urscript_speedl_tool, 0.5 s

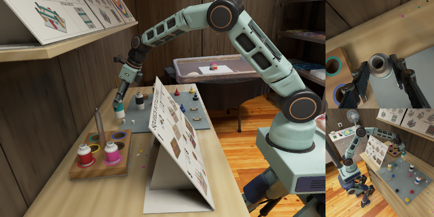R -228 351 922, -49 87 7, 18 2 98, 43. Base. Camera 1342, -3 40 92, 100 7 0

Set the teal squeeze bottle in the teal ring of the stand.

speedl(in_tool([0.054, -0.220, 0.038, 0.08, 0.11, -0.18]), a=5)
rq_move(181)
set_base([0.000, 0.000, 0.000])
